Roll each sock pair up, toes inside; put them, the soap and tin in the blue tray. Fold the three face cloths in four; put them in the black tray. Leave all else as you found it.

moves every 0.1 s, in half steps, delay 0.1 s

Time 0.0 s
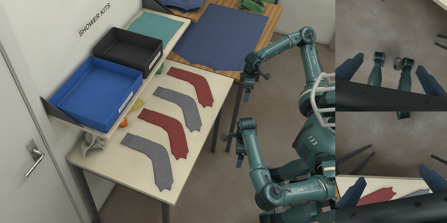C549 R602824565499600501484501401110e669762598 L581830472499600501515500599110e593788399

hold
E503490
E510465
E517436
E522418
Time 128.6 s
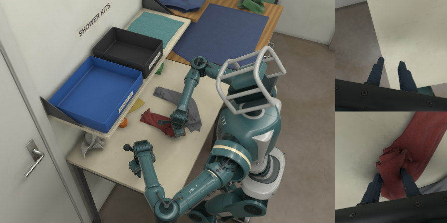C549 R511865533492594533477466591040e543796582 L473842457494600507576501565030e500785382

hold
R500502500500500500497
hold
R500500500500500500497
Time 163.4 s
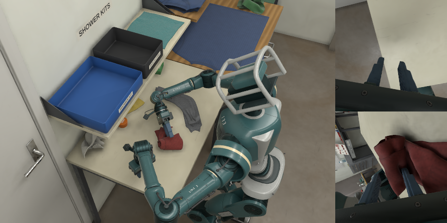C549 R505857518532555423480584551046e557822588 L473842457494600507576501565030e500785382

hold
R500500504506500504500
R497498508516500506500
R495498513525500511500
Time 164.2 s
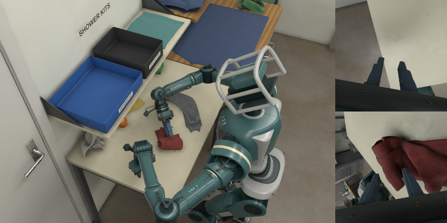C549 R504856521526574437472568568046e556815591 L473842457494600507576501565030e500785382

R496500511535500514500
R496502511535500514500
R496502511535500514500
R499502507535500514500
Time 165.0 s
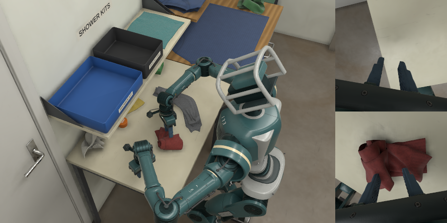C549 R503857524506599484463517592046e549801589 L472842457494600507576501565030e500785382

R502502499519498509500
R500502500511500504500
hold
R500500500
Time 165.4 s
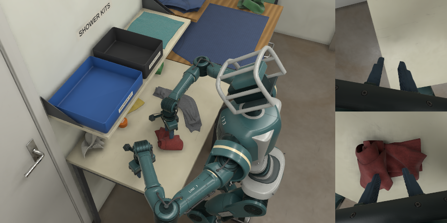C549 R503857524500600500462500593046e546798586 L473842457494600507576501565030e500785382

hold
R500498500500500500524
R501490497505502502500
R502482495511506504500
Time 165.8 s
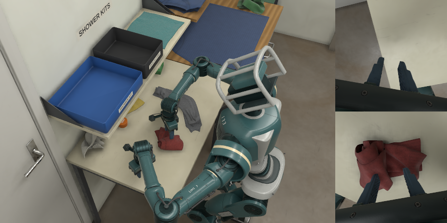C549 R503857524500600500463500593054e546798586 L472842457494600507576501565030e500785382

R504478489519510507500
R506476484523514507500
R508482479525518506500
R510490478522518505500
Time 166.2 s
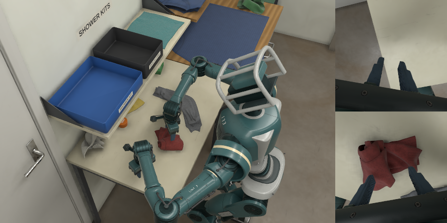C549 R504852522496599512469487594070e542793581 L473842457494600507576501565030e500785382

R507494481518514505500
R505496487515510504500
R503498492507506501500
hold
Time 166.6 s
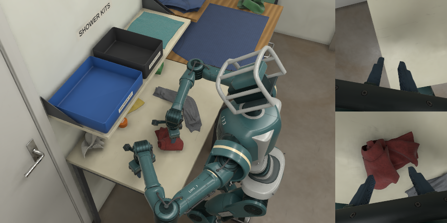C549 R505851517494596527481472594070e537790572 L473842457494600507576501565030e500785382

hold
R500500500500500500500
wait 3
R500502500500500500512
R501508493497500499500
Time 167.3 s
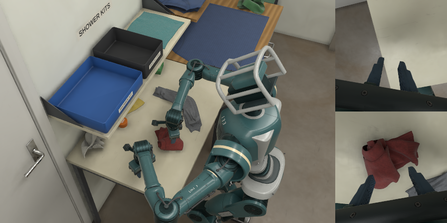C549 R505851517495596527481472594070e537790572 L473842457494600507576501565030e500785382

R501516484493500499500
R501528479490500498500
R500538480490500498500
R499544487493500499500
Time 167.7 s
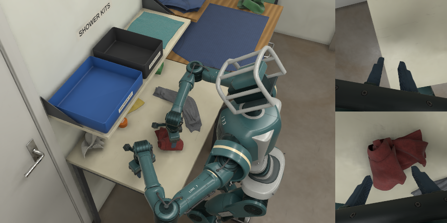C549 R505855514496597522481477596082e536793571 L473842457494600507576501565030e500785382

R499546494496500500500
R501538497
R502528499497500499500
R500514500
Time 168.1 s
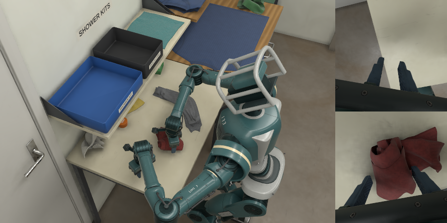C549 R505863513496598520481480596082e537798570 L472842457494600507576501565030e500785382

hold
hold
hold
R500500500500500500460
R500500500500500500460
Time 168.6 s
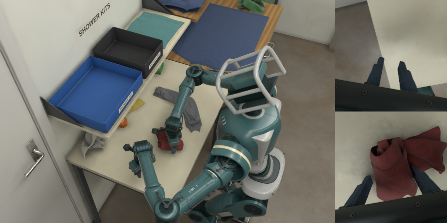C549 R505865513496598519481481596080e537800571 L472842457494600507576501565030e500785382

R500502500500500500460
R500502500500500500490
R500504500500500500490
R500504500500500500490
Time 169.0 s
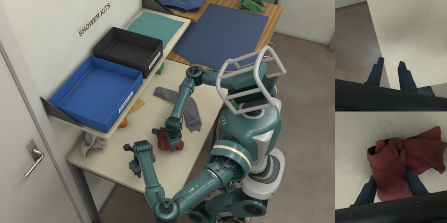C549 R505865513496598519481481596057e537800571 L473842457494600507576501565030e500785382

R500502500500500500490
R500502500500500500490
R500502500500500500490
R500502500500500500490
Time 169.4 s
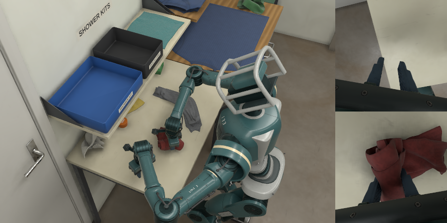C549 R505866513497598519481481596034e537800571 L473842457494600507576501565030e500785382

R500500500500500500490
R500500500500500500496
hold
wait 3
R498498501493500499500
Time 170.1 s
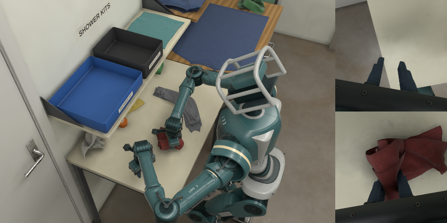C549 R505866513496598519481481596023e537800571 L473842457494600507576501565030e500785382

R498494501486498498500
R499490503476498496500
R501488502471496494500
R499488503466496494500
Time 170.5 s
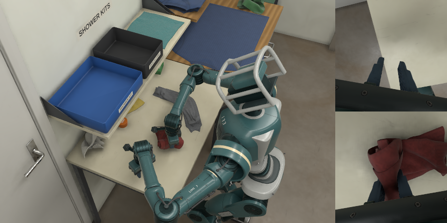C549 R505865513497599512480488597023e539801575 L472842457494600507576501565030e500785382

R498488501466496494500
R497488504467496491500
R497490504467496491500
R498490505465496492500
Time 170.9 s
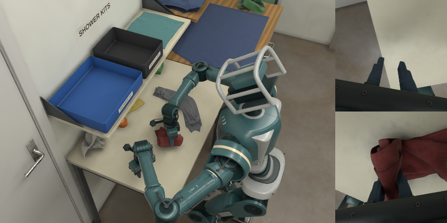C549 R505862514504599485477516596023e546804584 L473842457494600507576500565030e500785382

R498492505467496491500
R496492506467496491500
R496492506467496491500
R497492508467496491500
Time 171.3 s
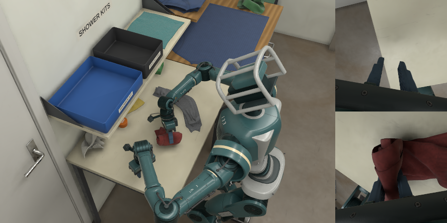C549 R505861515510593464476537590023e552810589 L473842457494600507576501565030e500785382

R497492508467496491500
R497492508467496491500
R496494506467494491500
R497496508469492490500
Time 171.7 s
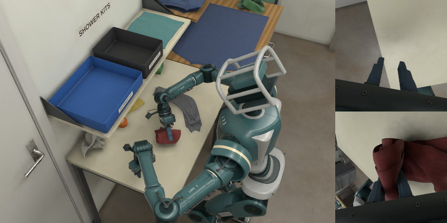C549 R504859516518579441477562575023e556815591 L472842457494600507576501565030e500785382

R495496509468492488500
R495496509468494488500
R495498509471494489500
R497498508476494491500
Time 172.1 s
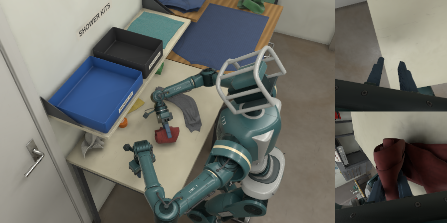C549 R503858518527561425479579557023e557821589 L472842457494600507576501565030e500785382

R498496505481496493500
R499498503
hold
R500500500500500500500
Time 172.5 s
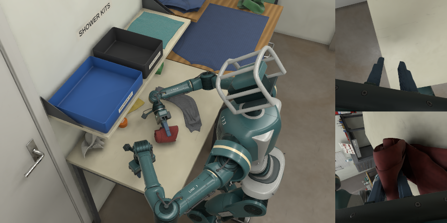C549 R503858519533549419482587545023e557824586 L472842457494600507576501565030e500785382

hold
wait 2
R501496497500500500531
R502490495
R502486495
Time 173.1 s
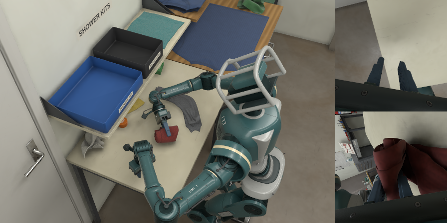C549 R503857519533548419482587545028e557824586 L472842457494600507576501565030e500785382

R502488495
R503492496
hold
hold
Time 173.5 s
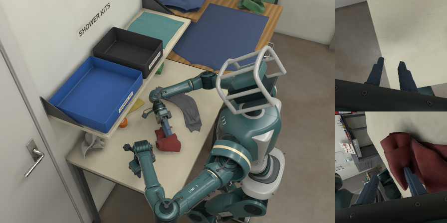C549 R503855518533549419482587545054e557823587 L472842457494600507576501565030e500785382

hold
R498500501
R498500505508498503500
R496500511516498506500
R492500517524500509500
R490500522530500512500
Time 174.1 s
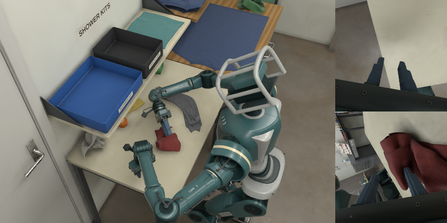C549 R503855519532552421480586548054e556821587 L472842457494600507576501565030e500785382

R489498525533500513500
R491500524533500513500
R492502521533500513500
R493502519533500513500
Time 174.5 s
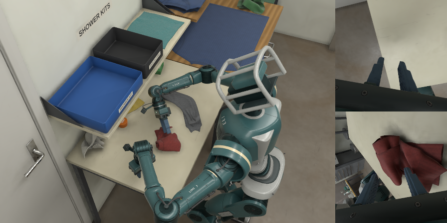C549 R501855524527570434474571565054e555814590 L473842457494600507576501565030e500785382

R494502516533500513500
R493504514535500513500
R493504514535500513500
R494504511533500513500e489464501
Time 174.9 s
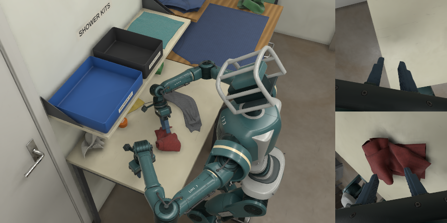C549 R500855528519586453467551580054e553808591 L473842457494600507576501565030e500785382

R497506508533500513500
R500506504533500513500
R501506502533500513500
R500506500533500513500
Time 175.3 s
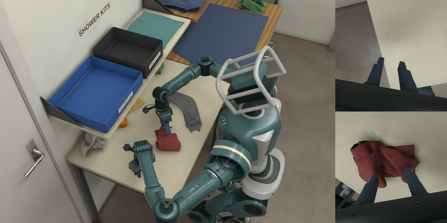C549 R498856530510597476464526589054e551801590 L473842457494600507576501565030e500785382

R501504497527500511500
R502502499519500509500
R502502499
R500502500503500501500
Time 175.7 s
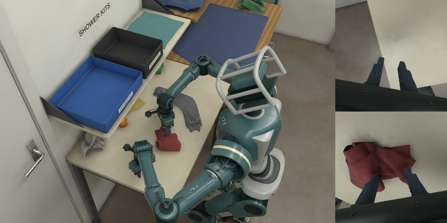C549 R499857530500600499462501593054e547797587 L472842457494600507576501565030e500785382

hold
R500500500
hold
hold
R501488497504502500492
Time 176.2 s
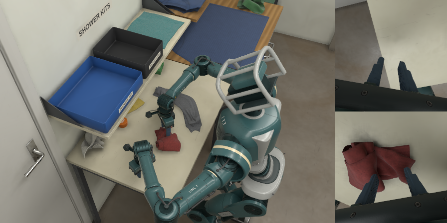C549 R499857530500600500462500593054e547797587 L473842457494600507576501565030e500785382

R501478493510506502500
R502474477516510506500
R505478464520514506500
R507486453521516503500
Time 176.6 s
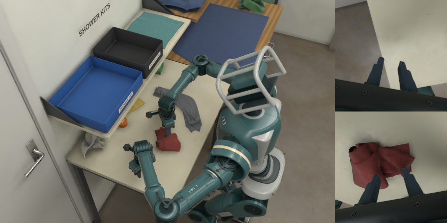C549 R499853527498600507466493594046e545794584 L473842457494600507576501565030e500785382

R509496447519518502500
R508502446517518503500
R508504446517516503500
R509504443519516502500
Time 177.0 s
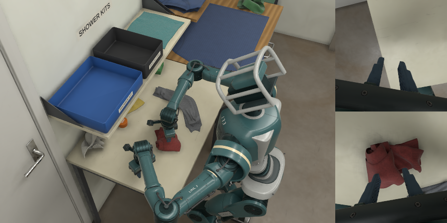C549 R501852515497597523480477595046e537792572 L473842457494600507576501565030e500785382

R510504445520516504500e471486419
R508512452520516504500e477480422
R506522462517514503500e483490431
R504540485514508502500e490512456 Le500500500
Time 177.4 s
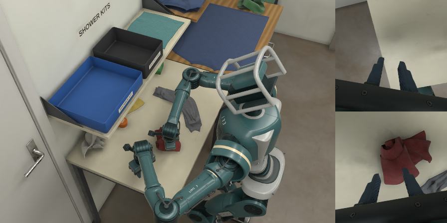C549 R502854504498593537492463593046e531789555 L473842457494600507576501565030e500785382

R501550506510502502500
R500544515504500500500
R500532515
hold
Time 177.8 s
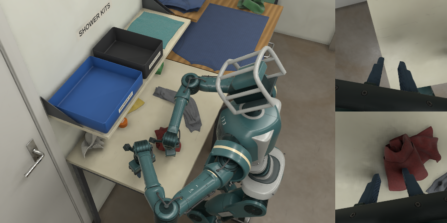C549 R503863505498591542495457590046e530793549 L472842457494600507576501565030e500785382

R499506503
hold
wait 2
R501502502500500500466
R501504502
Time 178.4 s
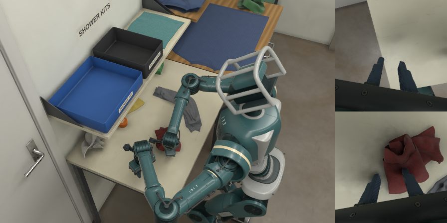C549 R503864506498591542495458590045e530794550 L473842457494600507576501565030e500785382

R500504504
R500504504
R499506503
R499506503
